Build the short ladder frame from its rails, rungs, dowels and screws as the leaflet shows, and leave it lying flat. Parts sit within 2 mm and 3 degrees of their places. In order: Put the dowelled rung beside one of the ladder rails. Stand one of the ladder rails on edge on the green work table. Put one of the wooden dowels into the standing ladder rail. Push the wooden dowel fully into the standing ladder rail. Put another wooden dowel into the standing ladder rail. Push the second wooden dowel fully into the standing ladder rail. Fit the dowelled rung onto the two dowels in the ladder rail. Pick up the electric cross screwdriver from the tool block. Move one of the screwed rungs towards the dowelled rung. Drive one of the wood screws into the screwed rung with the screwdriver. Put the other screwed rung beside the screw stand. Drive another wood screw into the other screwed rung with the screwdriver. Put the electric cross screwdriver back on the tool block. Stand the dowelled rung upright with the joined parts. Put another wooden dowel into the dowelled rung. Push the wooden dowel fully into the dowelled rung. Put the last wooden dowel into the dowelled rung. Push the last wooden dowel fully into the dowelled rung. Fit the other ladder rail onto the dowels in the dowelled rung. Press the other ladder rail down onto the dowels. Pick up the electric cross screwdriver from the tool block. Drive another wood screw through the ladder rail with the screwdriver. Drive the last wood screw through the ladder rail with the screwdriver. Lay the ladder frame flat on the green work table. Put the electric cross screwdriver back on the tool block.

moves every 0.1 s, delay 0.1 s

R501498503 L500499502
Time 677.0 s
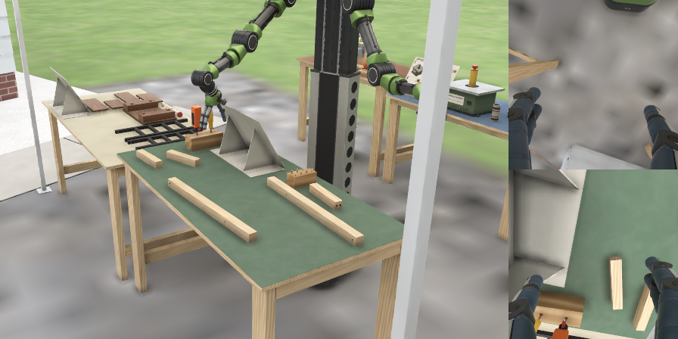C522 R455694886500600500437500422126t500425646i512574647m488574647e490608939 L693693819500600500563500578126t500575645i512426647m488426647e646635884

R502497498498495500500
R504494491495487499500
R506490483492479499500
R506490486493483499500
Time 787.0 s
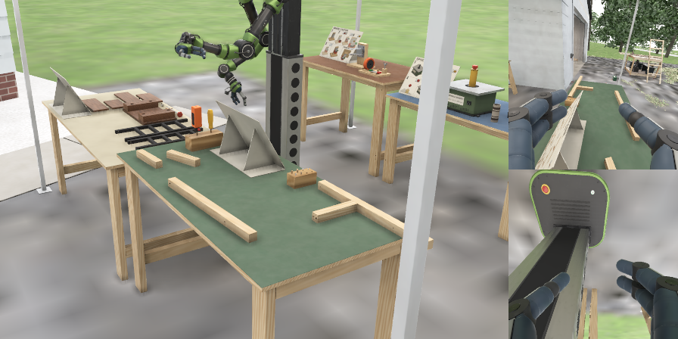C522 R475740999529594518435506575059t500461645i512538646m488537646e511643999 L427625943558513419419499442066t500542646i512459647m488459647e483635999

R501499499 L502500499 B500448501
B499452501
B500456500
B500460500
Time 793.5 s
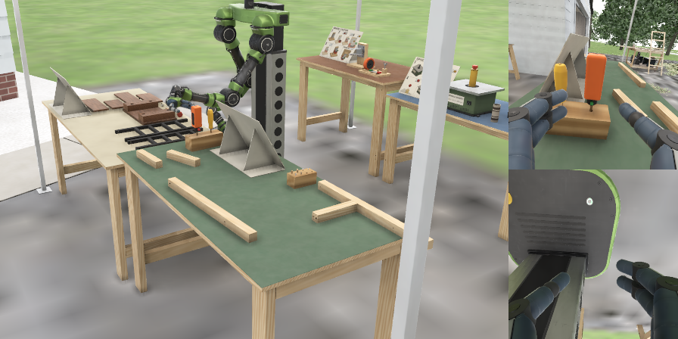C522 R454817999529594518434506575059t500461645i512538646m488537646e489721999 L411704969558513419419500442066t500542646i512459647m488459647e465713999

L519505474
L512503485
L506500493
hold
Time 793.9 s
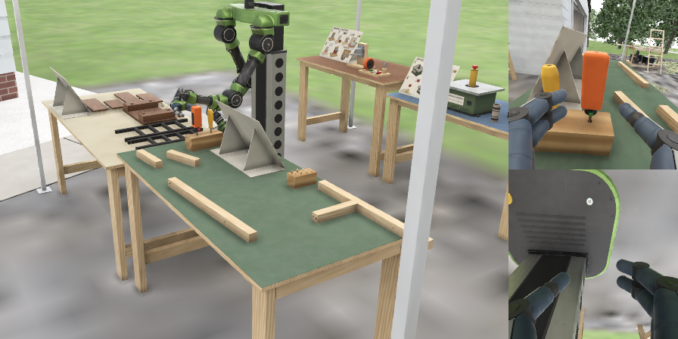C522 R454817999529594518434506575059t500461645i512538646m488537646e489721999 L417706960557514419418500443066t500542646i512459647m488459647e468714999

hold
L501499501
L502500499
L508501491499500500500
L514502482
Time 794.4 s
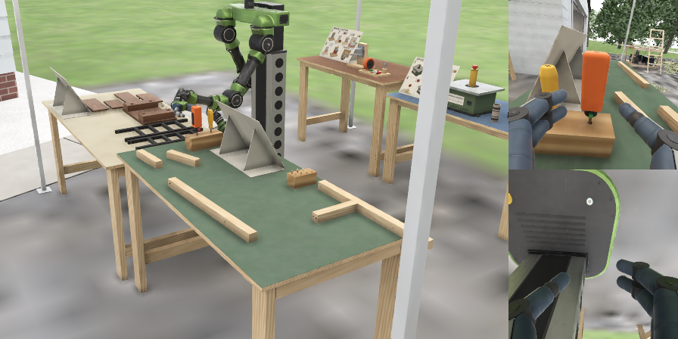C522 R454817999529594518434506575059t500461645i512538646m488537646e489721999 L417706960556514419418500443066t500542646i512459647m488459647e468714999

L520503474
L521503472
L518502475
L514502481
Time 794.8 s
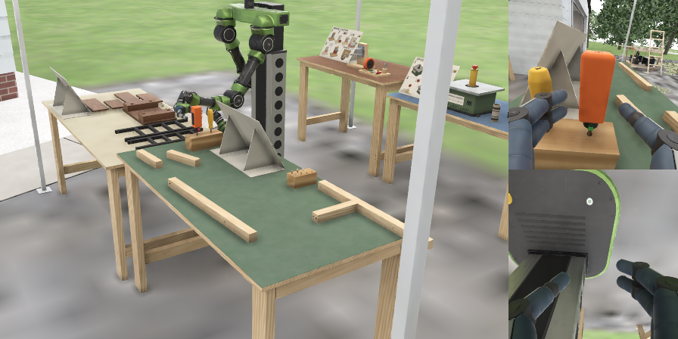C522 R454817999529594518434506575059t500461645i512538646m488537646e489721999 L424707951557514419418500443066t500542646i512459647m488459647e470713999

L509501489
hold
hold
Lt500496500i500504500m500504500
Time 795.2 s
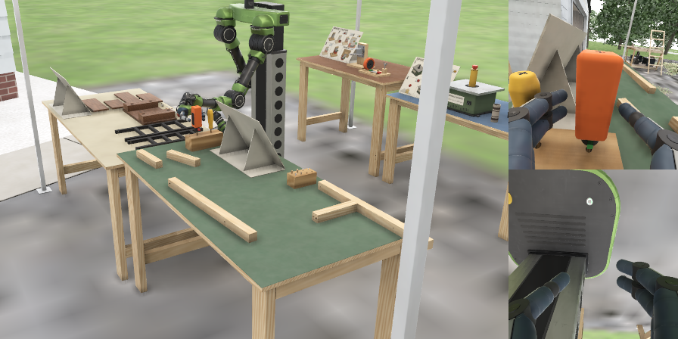C522 R454817999529594518434506575059t500461645i512538646m488537646e489721999 L426708947557514419418500443066t500542646i512459647m488459647e471713999

Lt500495500i500505500m500505500
hold
Lt500495500i500505500m500505500
Lt500495500i500505500m500505500
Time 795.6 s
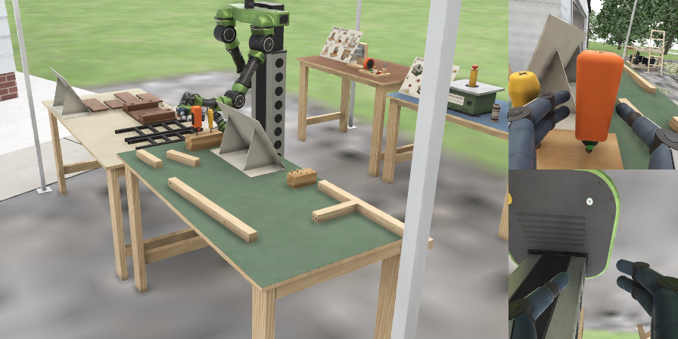C522 R454817999529594518434506575059t500461645i512538646m488537646e489721999 L426708947557514419418500443057t500537646i512463647m488463647e471713999

Lt500495500i500506500m500505500
Lt500494500i500506500m500505500
Lt500494500i500506500m500506500
Lt500494500i500506500m500506500
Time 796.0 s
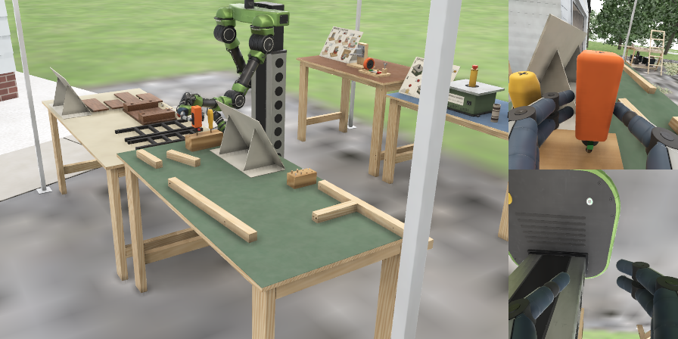C522 R454817999529594518434506575059t500461645i512538646m488537646e489721999 L426708947557514419418500443044t500531646i512470647m488469647e471713999

Lt500494500i500506500m500506500
Lt500499499i500501499m500506499
Lt500485495i500512496m500511497
Lt500471488i500522492m500521493
Lt500462480i500530488m500529488
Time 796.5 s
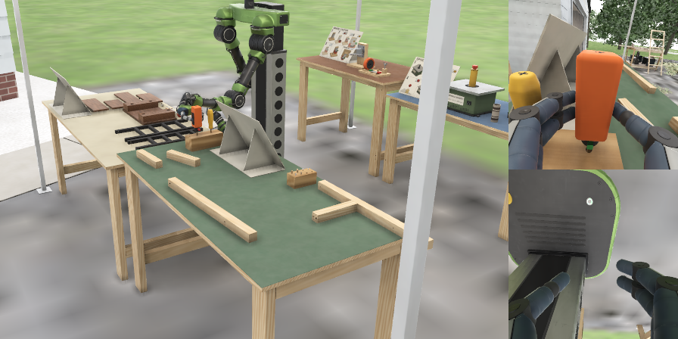C522 R454817999529594518434506575059t500461645i512538646m488537646e489721999 L426708947557514419418500443037t500528645i512474646m488474647e471713999

Lt500463481
Lt500465482m500530488
L501499501t500465483i500531488
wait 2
L501490501
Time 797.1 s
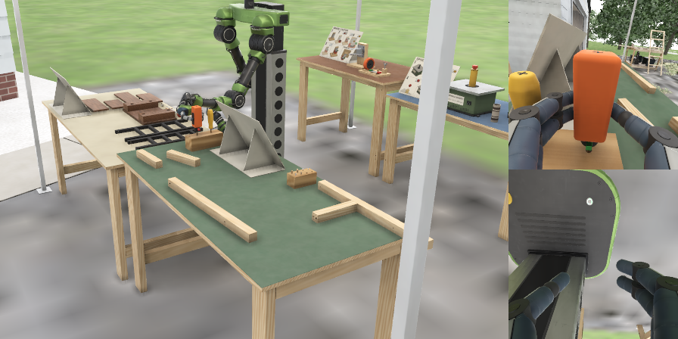C522 R454817999529594518434506575059t500461645i512538646m488537646e489721999 L426708947557514419418500443035t500526644i512473646m488474647e471713999

L501481501
L501470501
L501467501
L500465501
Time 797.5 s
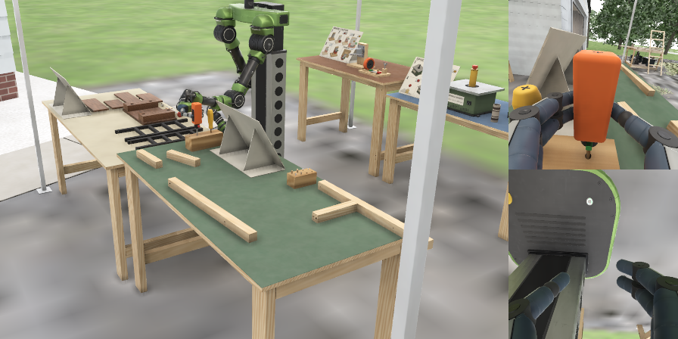C522 R454817999529594518434506575059t500461645i512538646m488537646e489721999 L426701947556514419418500443035t500526644i512473646m488473647e470712999

L500466501
L500467501
L500471502
L501479502
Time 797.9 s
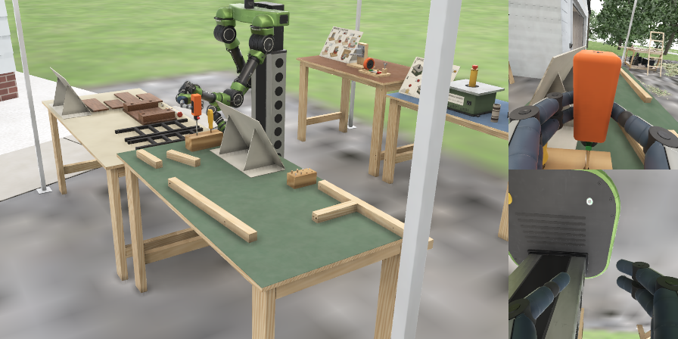C522 R454817999529594518434506575059t500461645i512538646m488537646e489721999 L426690947557514419418500443035t500526644i512473646m488473647e468710999

hold
hold
hold
hold
R502491496501500501500
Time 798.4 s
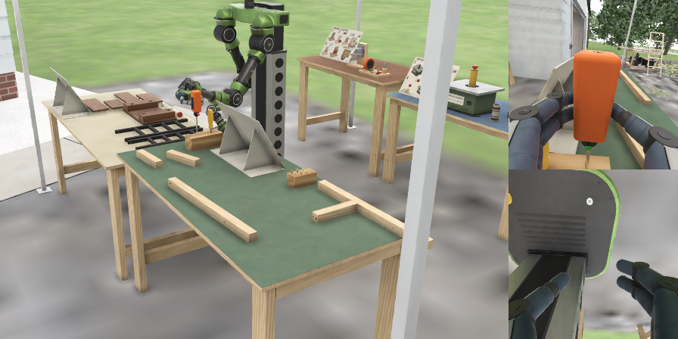C522 R454817999529594518434506575059t500461645i512538646m488537646e489721999 L426688947557514419418500443035t500526644i512473646m488473647e468710999

R504480491501501503500
R508465487500503504500 Lt500466484
R510455486498506503500 L501496501
R511449489495509501500 L501485500498499500500
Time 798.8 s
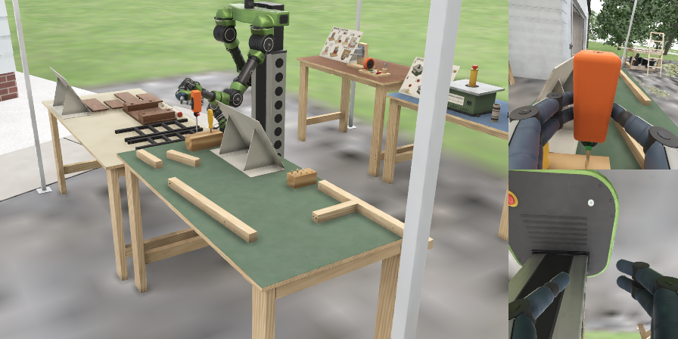C522 R456808999526595518436503577059t500461645i512538646m488537646e489717999 L426688947557514419418500443035t500526644i512473646m488473647e468710999

R509447492493511499500 L502473499496499501500
R507453495492511498500 L502468498495500503500
R504462497492510497500 L502472497495502505500
R502477499 L502482498496502504500
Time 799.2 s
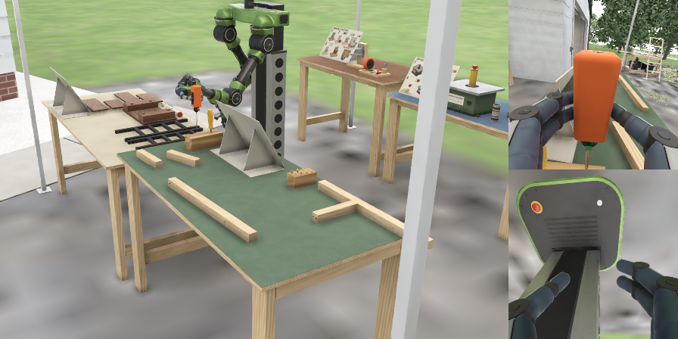C522 R459791999529595507446511584059t500461645i512538646m488537646e499711999 L427679946556511418418495443035t500526644i512473646m488473647e467708999

hold
hold
L500498501
R500500501
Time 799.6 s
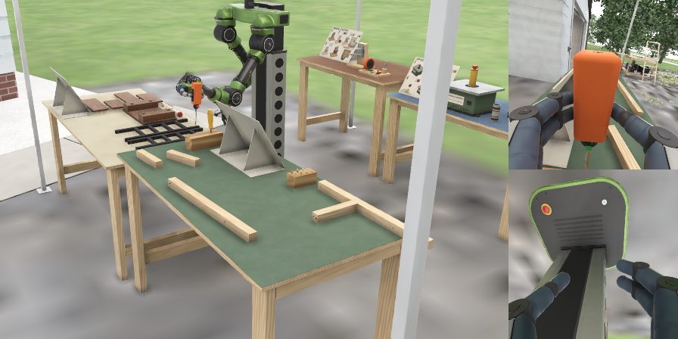C522 R459788999531595504449513585059t500461645i512538646m488537646e502710999 L427677946555511417418492444035t500526644i512473646m488473647e467708999

hold
hold
R500498501 L501497502
R500495501e501495499 L500493502e499495500
R500489501e501489499 L500486502e499488500
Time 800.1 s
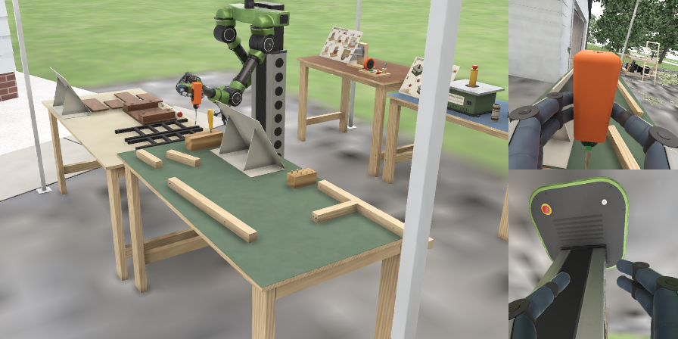C522 R459788999531595504449513585059t500461645i512538646m488537646e502710999 L427677946555511417418492444035t500526644i512473646m488473647e467708999

R501482501e500481499 L500479501e499480500
R501475501e500476500 L501473501m500531487e499475499
R501469500e501473500 L501468501e499472499
R500468500e501472500 L501466502e498471499
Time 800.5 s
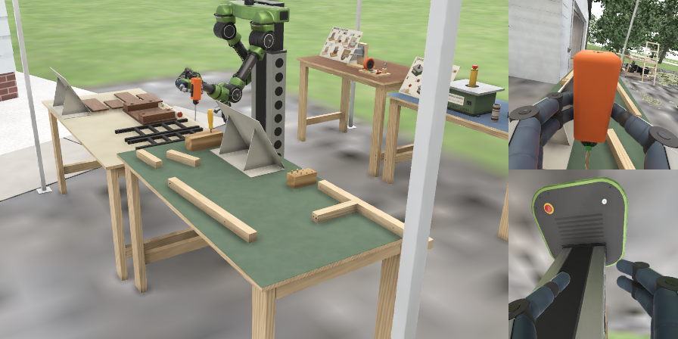C522 R459780999531595504449513585059t500461645i512538646m488537646e502702999 L427669946555511417418492444035t500526644i512473646m488474647e467700999

R500469500e501472500 L501467502e499471499
R500471501e500473499 L500470502e499472499
R500472501e501473500 L500471501e499473499
R501473501e501474500 L501472501e499473499
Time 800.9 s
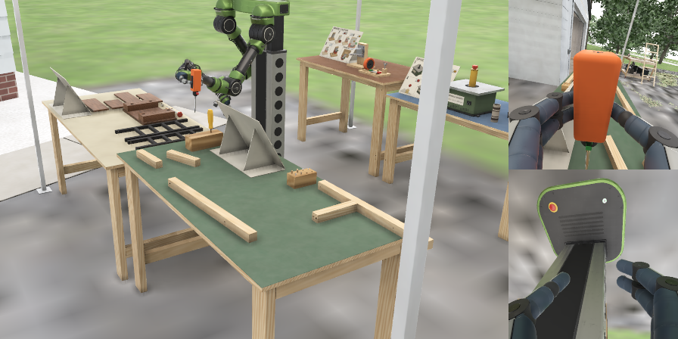C522 R459769999531595504449513585059t500461645i512538646m488537646e503693999 L427658946555511417418492444035t500526644i512473646m488474647e466690999

R501475501e500474500 L501473501e500474500
R501475501e500474499 L501473501e500474500
R500474501e500474499 L501473502e500474500
R500474500e500474499 L501472502e500473500
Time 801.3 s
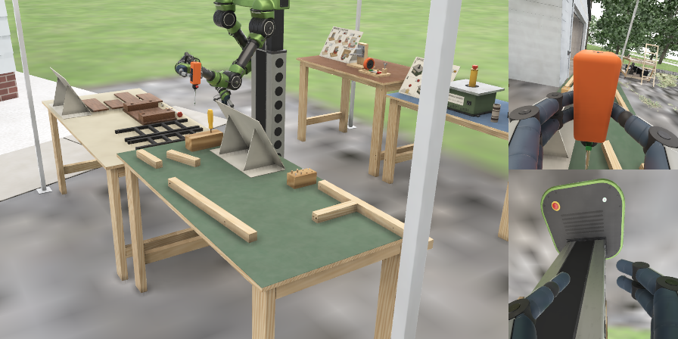C522 R459760999531595504449513585059t500461645i512538646m488537646e503684999 L427649945555511417418492444035t500526644i512473646m488474647e467681999

R500473500e500474500 L501471502e500473500
R501474501e500474500 L500472501e499473500
R500474501e500474499 L500473501e499474500
R501474501e500474499 L500473501e500474500
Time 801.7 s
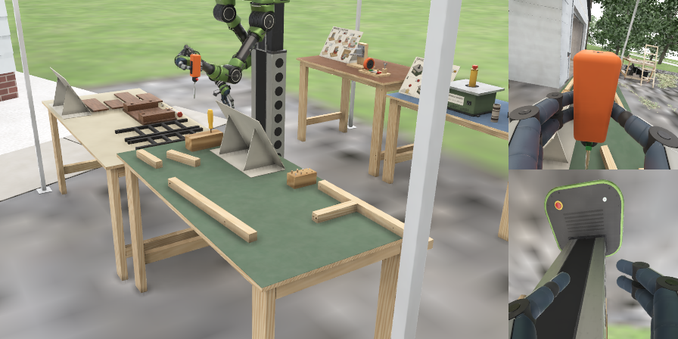C522 R459751999531595504449513585059t500461645i512538646m488537646e503674999 L427640945555511417418492444035t500526644i512473646m488474647e466672999

R500474501e500474499 L501472502e500473500
R501475501e500474499 L501473502t500467485m500531486e500474500
R501480501e499475499 L501478502e501475501
R501486501e499482499 L501484502e501482501
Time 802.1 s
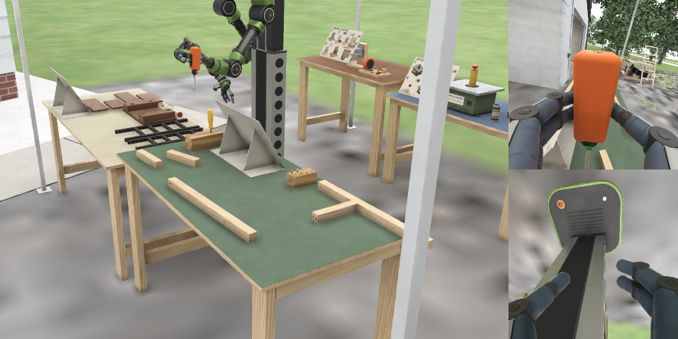C522 R459743999531595504449513585059t500461645i512538646m488537646e502665999 L427631946555511417418492444035t500526644i512473646m488474646e467663999

hold
hold
hold
hold
B499505502
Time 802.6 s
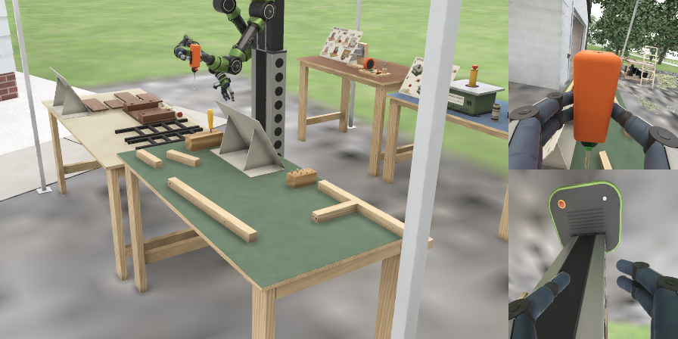C522 R459741999531595504449513585059t500461645i512538646m488537646e502663999 L427630946555511417418492444035t500526644i512473646m488474646e467661999

B496512506
R501499500 B493521510
B490529514
B488537517
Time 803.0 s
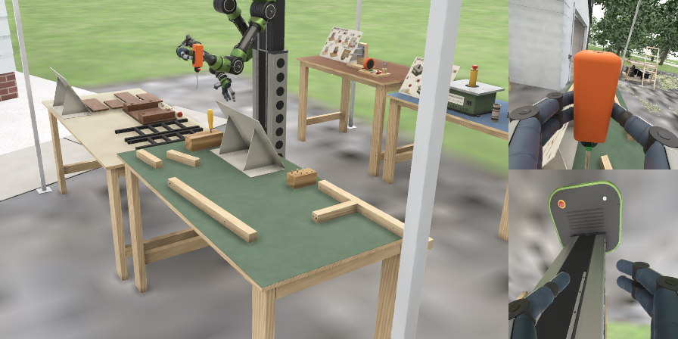C522 R463741999531595504447514584059t500461645i512538646m488537646e507663999 L435629941557510418419492442035t500526644i512473646m488474646e476661999

B486543520
B484549523
B481555526
B480560529
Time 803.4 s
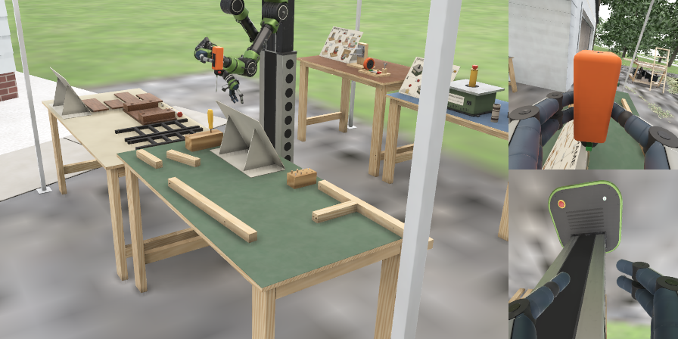C522 R478741999530595506442513580059t500461645i512538646m488537646e519663999 L465630925562511422422492437035t500526644i512473646m488474646e500661999

B478563531
B477566532
B476568532
B477568533
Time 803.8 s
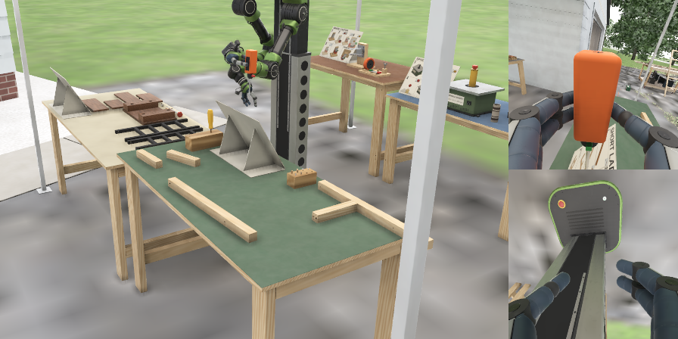C522 R502741999530595509435513575059t500461645i512538646m488537646e538663999 L508630906569511428428492431035t500526644i512474646m488474646e534661999

B477568533
B477567532
B478564530
B479560529
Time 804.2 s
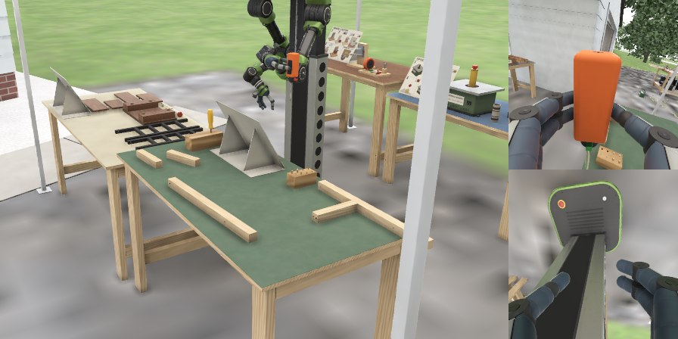C522 R529741999529595512428513568059t500461645i512538646m488537646e558663999 L556630890575511435435492424035t500526644i512474646m488474646e570661999

L499497503 B481556527
B483551525
B485545522
B487539518
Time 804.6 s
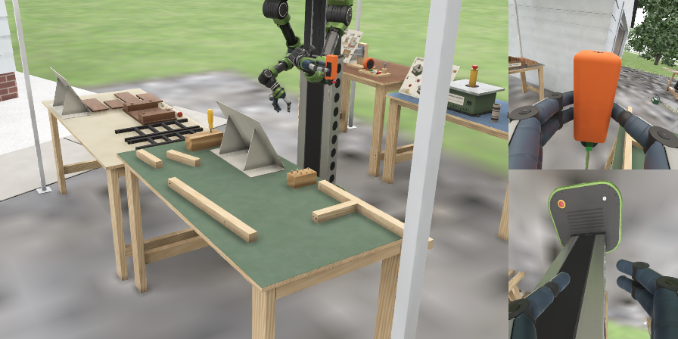C522 R551741999527595514423513563059t500461645i512538646m488537646e574663999 L596630880580511441441492420035t500526644i512473646m488474646e598661998

B490531514
B493523511
B495515508
hold
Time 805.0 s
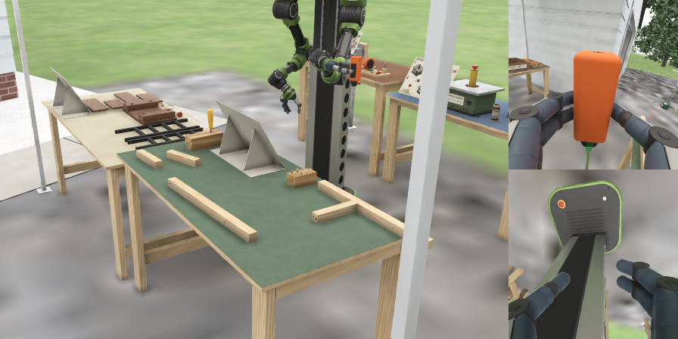C522 R563741999527595515421513560059t500461645i512538646m488537646e583663999 L617630876582511444444492417035t500526644i512473646m488474646e612661994

B502502502
B508502503
B515504506
B522506508
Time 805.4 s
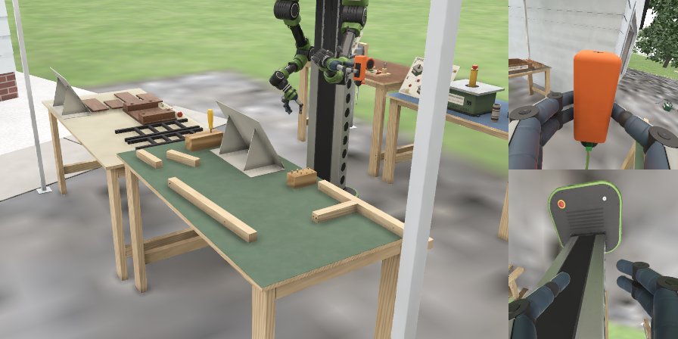C522 R563741999527595515420513559059t500461645i512538646m488537646e581663999 L618629875583510445445492417035t500526644i512474646m488474646e613661991

B528508511
B533510513
B539511516
Lt500467486i500531487 B544512518
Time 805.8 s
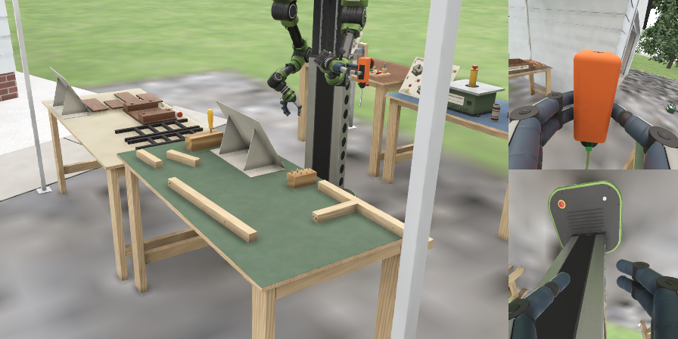C522 R560741999526595516418513556059t500461645i512538646m488537646e575663999 L622630863584511447448492415035t500526644i512474646m488474646e613661979

B549513520
B553515521
B556517523
B559518524
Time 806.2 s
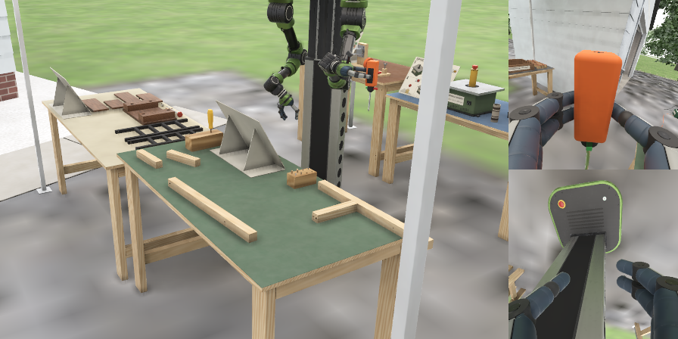C522 R554741999525595518415513551059t500461645i512538646m488537646e565663999 L629629845587511452453492412035t500526644i512474646m488474646e613661958

B562518525
B564518526
B565519527
B566519527
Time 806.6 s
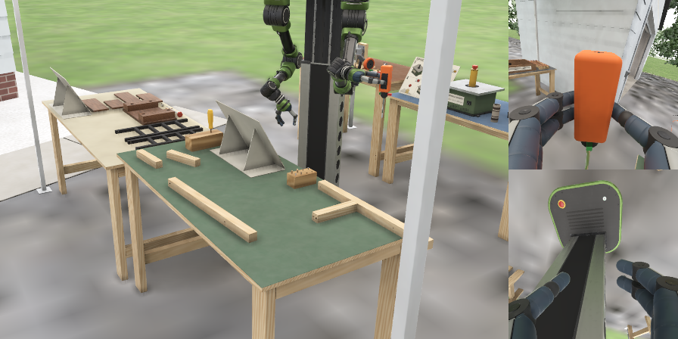C522 R549741999524595520412513545059t500461645i512538646m488537646e555663999 L639630821591511459460492409035t500526645i512474646m488474646e615661933

B566519527
B565519526
B563519526
B561518525
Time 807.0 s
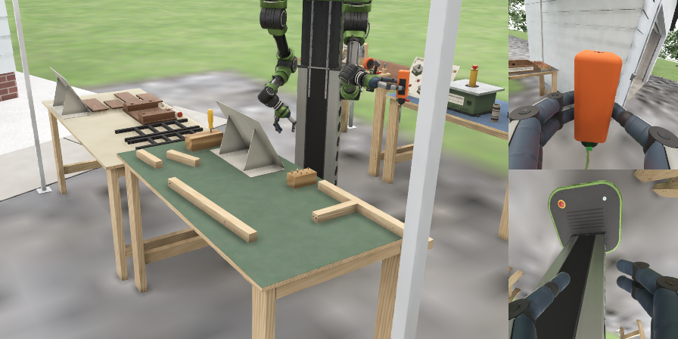C522 R546741995522595521408513538059t500461645i512538646m488537646e547663999 L652630797593511466467492406035t500526645i512474646m488474646e619661907

B558517524
B555516522
B551515521
B547514519
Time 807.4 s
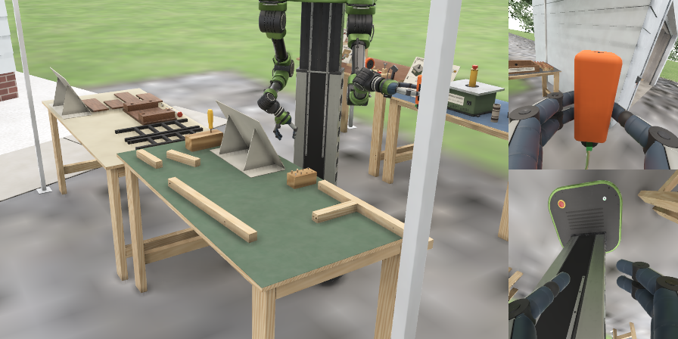C522 R546741968521595523406513532059t500461645i512538646m488537646e542663999 L665630777596511473473492404035t500526645i512474646m488474646e625661886

B542512517
B537510515
B531508513
B525507510
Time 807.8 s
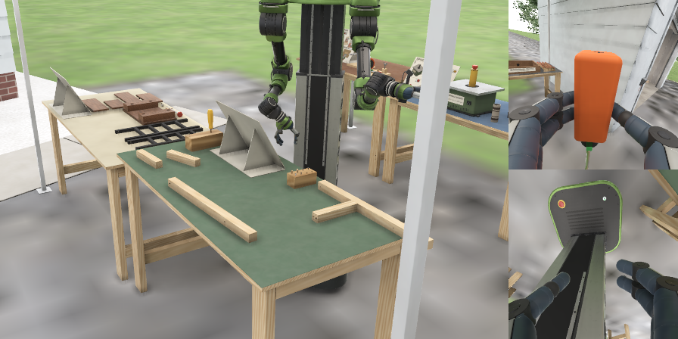C522 R547741948520595524405513527059t500461645i512538646m488537646e539663999 L675630764597511477478492403035t500526645i512474646m488474646e629661872

B518505507
B512504505
hold
hold
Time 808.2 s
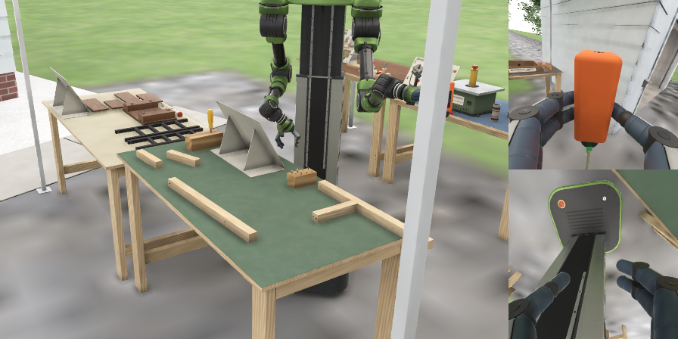C522 R547741940519595524404513525059t500461645i512538646m488537646e539663999 L679630759597511479480492402035t500526645i512474646m488474646e631661866

hold
hold
hold
hold
